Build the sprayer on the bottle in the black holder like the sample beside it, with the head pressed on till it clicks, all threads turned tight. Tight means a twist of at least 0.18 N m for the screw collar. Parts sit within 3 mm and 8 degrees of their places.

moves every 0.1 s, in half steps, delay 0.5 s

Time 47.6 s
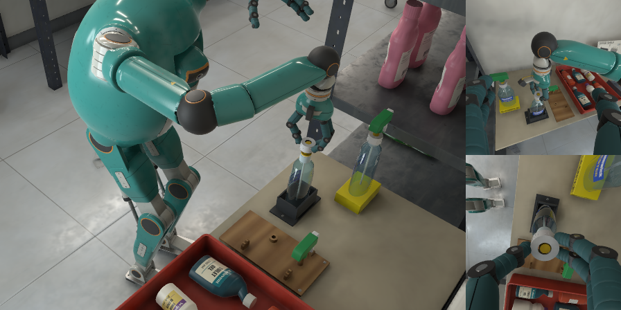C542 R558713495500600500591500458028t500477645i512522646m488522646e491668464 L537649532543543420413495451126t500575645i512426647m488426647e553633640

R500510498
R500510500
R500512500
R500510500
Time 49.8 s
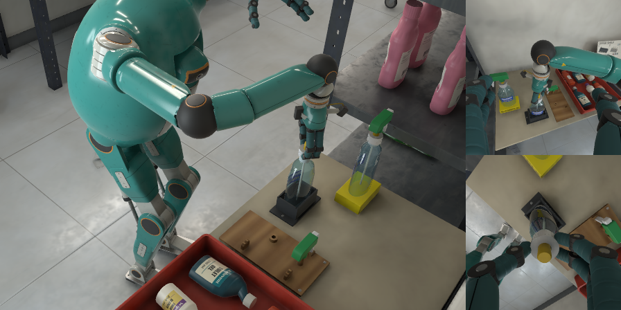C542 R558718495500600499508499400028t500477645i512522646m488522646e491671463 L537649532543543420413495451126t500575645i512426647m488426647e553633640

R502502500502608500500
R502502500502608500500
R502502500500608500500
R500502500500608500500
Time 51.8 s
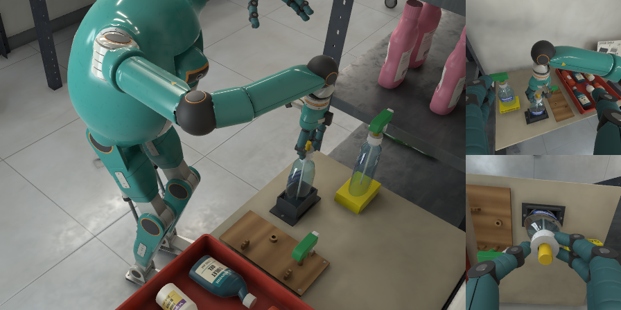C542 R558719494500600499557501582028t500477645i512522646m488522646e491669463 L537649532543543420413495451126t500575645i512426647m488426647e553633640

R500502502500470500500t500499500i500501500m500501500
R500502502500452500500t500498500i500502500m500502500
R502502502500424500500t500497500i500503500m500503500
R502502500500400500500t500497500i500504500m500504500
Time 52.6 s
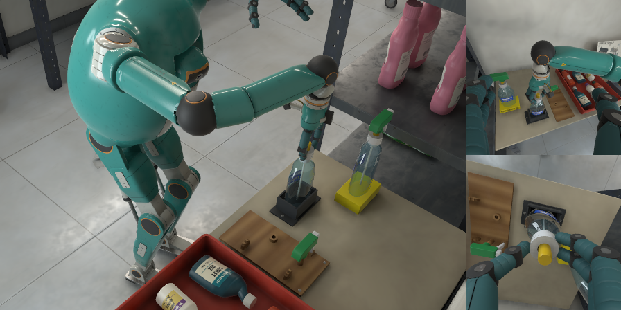C542 R558719494500600499535501594032t500475646i512524646m488524646e491669463 L537649532543543420413495451126t500575645i512426647m488426647e553633640

R500500500500388498500
R500500500500388498500
R500500500500390500500
R500500500498390500500
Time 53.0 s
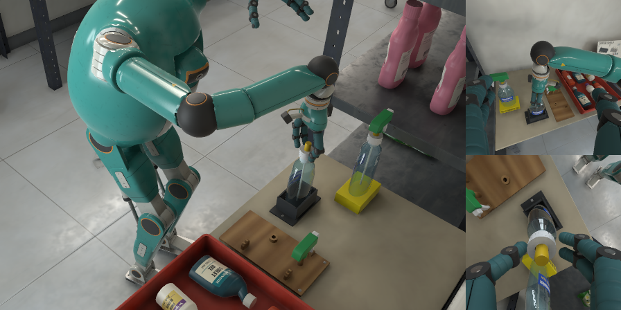C542 R558719495500600499456500590041t500470646i512529647m488529646e491670463 L537649532543543420413495451126t500575645i512426647m488426647e553633640

R500500500500390500500
R500500500500390500500
R500500500500390498500
R500500500500388498500
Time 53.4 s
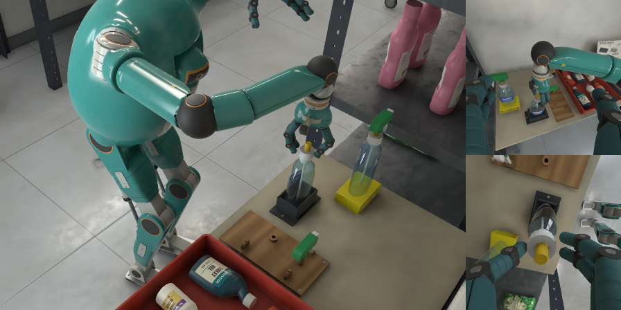C542 R558719495500600500404500528042t500470646i512529647m488529646e491671463 L537649532543543420413495451126t500575645i512426647m488426647e553633640

R500500498500388500500
R500500500500390500500e500494502
R500500500500390500500
R500500500500390498500
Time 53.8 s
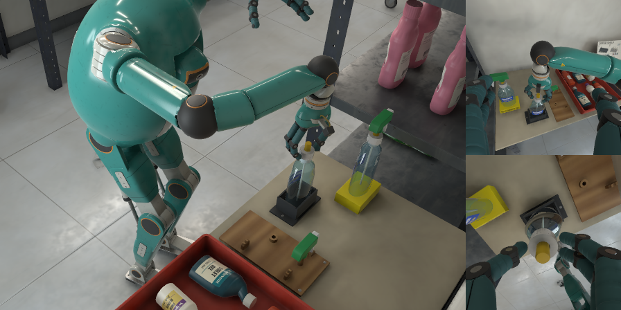C542 R558719495500600499414499449042t500470646i512529647m488529646e491671464 L537649532543543420413495451126t500575645i512426647m488426647e553633640

R500504500500390500500
R500500500500388500500
R500498500500388498500
R500500500500390498500
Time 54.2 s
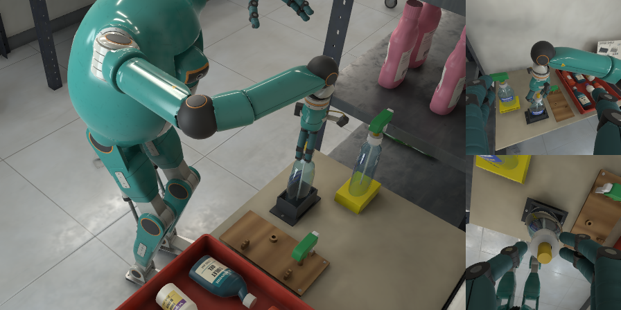C542 R558719495500600499480499402042t500470646i512529647m488529646e491671463 L537649532543543420413495451126t500575645i512426647m488426647e553633640

R500500500498390500500
R500500500498392500500
R500500500500410500500
R500500500500432500500
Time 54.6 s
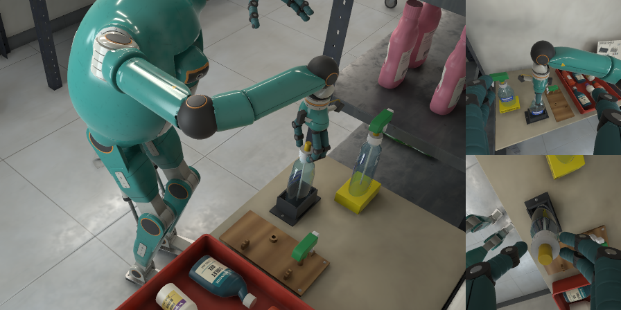C542 R558719495499600500550500413042t500470646i512529647m488529646e491671464 L537649532543543420413495451126t500575645i512426647m488426647e553633640

R500500500500462500500
R500500500500486500500
hold
hold
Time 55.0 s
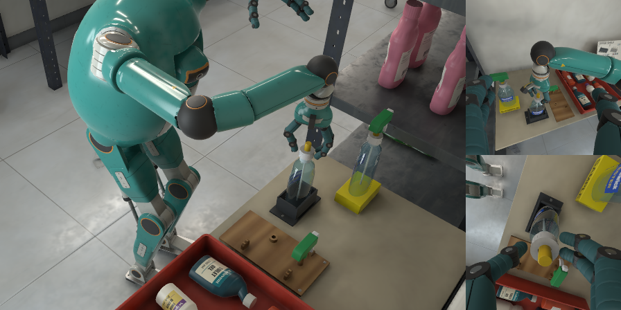C542 R558719495500600499599500485042t500470646i512529647m488529646e491672464 L537649532543543420413495451126t500575645i512426647m488426647e553633640

Rt500504500i500496500m500496500
Rt500505500i500495500m500495500
Rt500505500i500495500
Rt500505500i500495500m500495500
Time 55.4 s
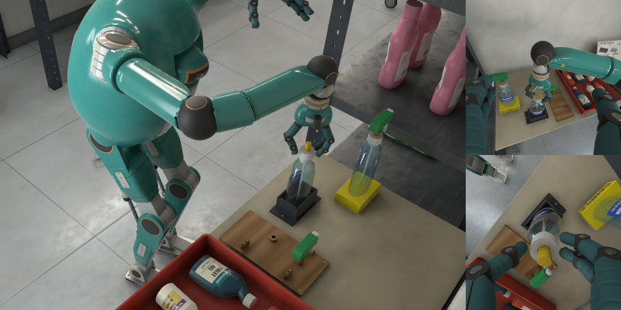C542 R558719495500600499600500510042t500470646i512529647m488529646e491672464 L537649532543543420413495451126t500575645i512426647m488426647e553633640

Rt500505500i500495500m500495500
Rt500500499i500495500m500501500
Rt500502499i500499500m500499500
Rt500510497i500494498m500493498
Rt500519494i500489496m500487496
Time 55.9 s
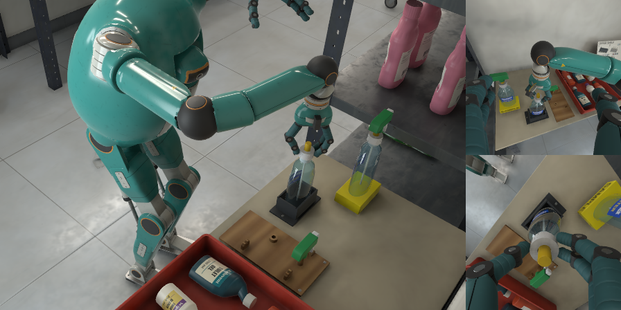C542 R558719495500600499600500509032t500475646i512524646m488525647e491672464 L537649532543543420413495451126t500575645i512426647m488426647e553633640

Rt500517494
R500500500500504500500i500489496m500487496
R500500500500526500500t500515495
R500500500500552500500
R502500500500580500500
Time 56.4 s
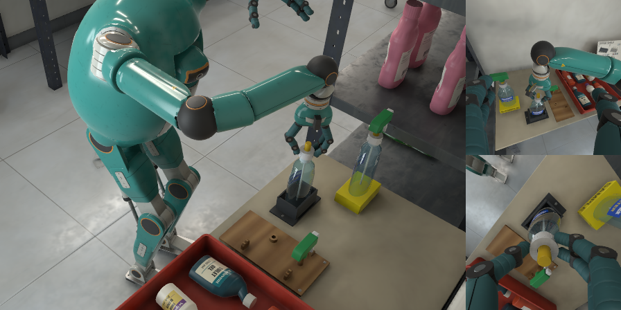C542 R558719495500600499600500509030t500476645i512522647m488524647e491672464 L537649532543543420413495451126t500575645i512426647m488426647e553633640

R502500500500600500500
R502500500500610500500
R502500498500612500500t500516494i500488496m500486496
R500500498502610500500t500518493i500486496m500485495
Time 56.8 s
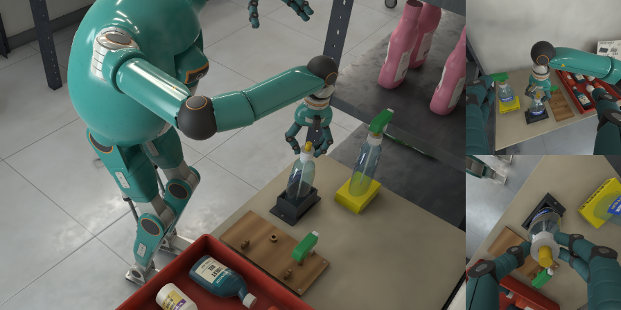C542 R558719495500600499600500506028t500478645i512522646m488524647e491672464 L537649532543543420413495451126t500575645i512426647m488426647e553633640

R500500498502610500500t500520492i500485495m500483495
R500500498500612500500t500521491i500484494m500482494
R500502500500612502500i500484495
R500502500500610502500t500521492
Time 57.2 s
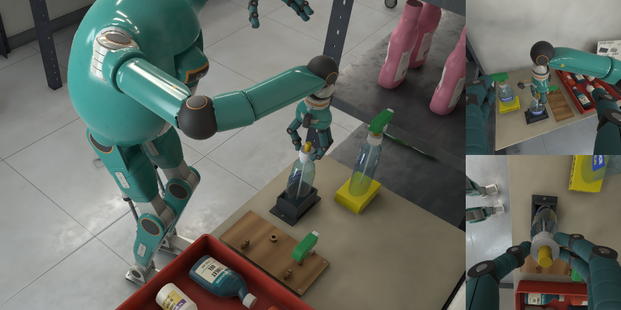C542 R558719495500600499578499437028t500478645i512521646m488524646e491672464 L537649532543543420413495451126t500575645i512426647m488426647e553633640

R500500498500612500500e498492498
R500500498500612500500
R498500498500610500500
R498500498500610500500
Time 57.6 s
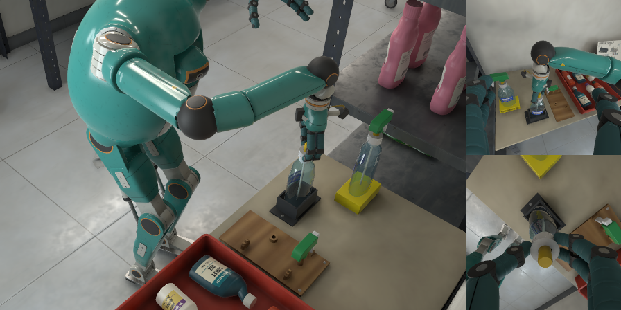C542 R558719494500600499506499400027t500478645i512521646m488523646e491672464 L537649532543543420413495451126t500575645i512426647m488426647e553633640

R498500500500612500500
R498502500500612500500
R498500500500612500500
R498500500500610500500
